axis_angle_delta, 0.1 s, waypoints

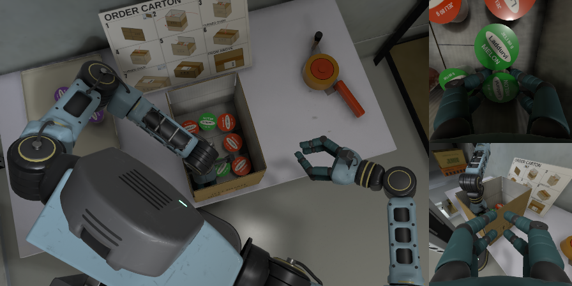R 387 -205 291, 0 91 -41, 100 0 0, 10, tips 19 -13 132, 19 13 131, -19 13 131, -19 -13 131. L 271 17 43, 0 0 -100, -73 -68 0, 27, tips 18 22 130, 19 -21 130, -19 -26 130, -19 26 130. Base. Camera 85 -115 1250, 23 12 -97, 45 -89 0

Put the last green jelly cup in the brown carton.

right position: 0.0 0.0 0.0; gripper: 1.0; thumb: 0.0 0.0 0.0; index: 0.0 0.0 0.0; middle: 0.0 0.0 0.0; ring: 0.0 0.0 0.0
left position: -0.1 0.0 -0.3; rotation: 0.40 0.51 0.76 0.5; gripper: 1.3; thumb: 0.0 -0.3 -0.1; index: 0.0 0.5 -0.1; middle: 0.0 1.2 -0.3; ring: 0.0 -1.2 -0.3
base: 0.0 0.0 0.0
